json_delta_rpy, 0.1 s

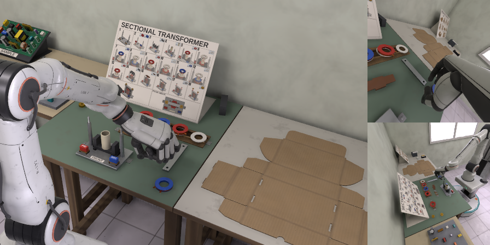R 467 -132 43, 4 -10 -99, 24 -96 11, 7, tips 25 46 154, 25 87 156, 9 62 106, -14 57 94, -31 56 84. Base. Camera -444 -493 899, 77 24 -58, 33 -94 5

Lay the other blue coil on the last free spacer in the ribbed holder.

{"arm": {"position": {"x": -14.6, "y": -5.8, "z": -1.3}, "rotation": {"roll": 0.1, "pitch": 0.0, "yaw": -3.7}}}
